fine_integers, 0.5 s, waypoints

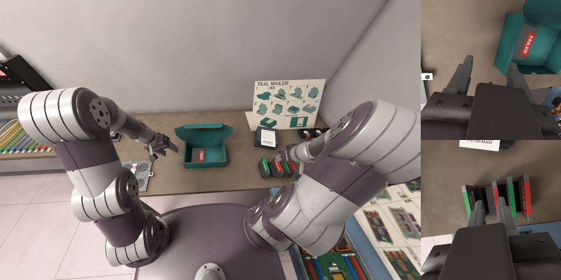R 320 -364 976, 40 0 -92, -2 -100 -1, 24. L 415 160 961, 14 -34 -93, -2 -94 34, 60. Base. Head -5 52. Camera 17 -7 1543, 61 -5 -79, -9 -100 0
32031,-36407,97554,-30735,271,-6409,2438,41496,16025,96097,27856,13,2027,5951,0,0,0,-858,9067

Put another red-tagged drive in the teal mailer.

32115,-37347,96313,-30715,391,-6513,2438,41482,16042,96083,27858,14,2017,5951,5,-6,0,-852,9065
